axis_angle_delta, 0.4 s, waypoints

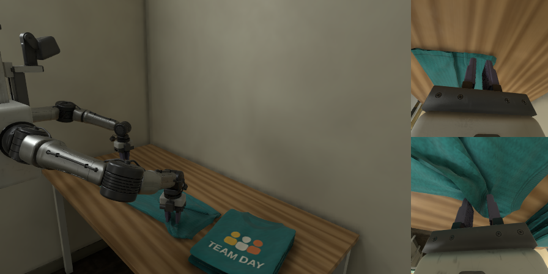R 418 -501 42, 1 0 -100, 47 -88 0, 30. L 591 65 101, 0 0 -100, 99 -13 0, 16. Base. Camera -271 -1211 690, 75 60 -29, 63 -77 3

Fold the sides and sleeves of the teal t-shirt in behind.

right position: 2.2 -1.1 9.4; rotation: -0.03 -0.04 1.00 4.5
left position: 0.0 0.0 0.0
